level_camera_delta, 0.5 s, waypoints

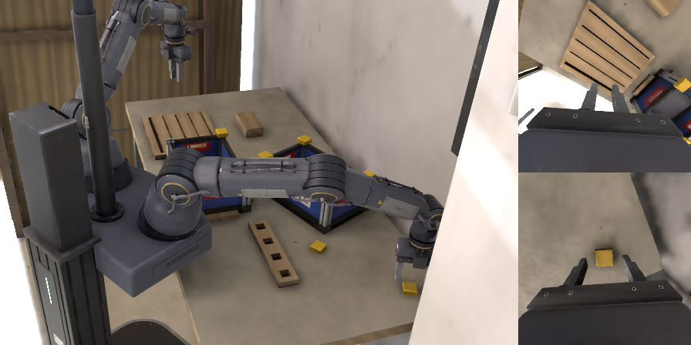R 452 1068 1157, 0 100 0, 99 0 -15, 65. L -254 863 1940, 0 100 0, 73 0 -68, 26. Base. Camera 1086, 2 54 84, 100 -4 0

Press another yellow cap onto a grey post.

R500524500 L500500500500500500500 B500499501
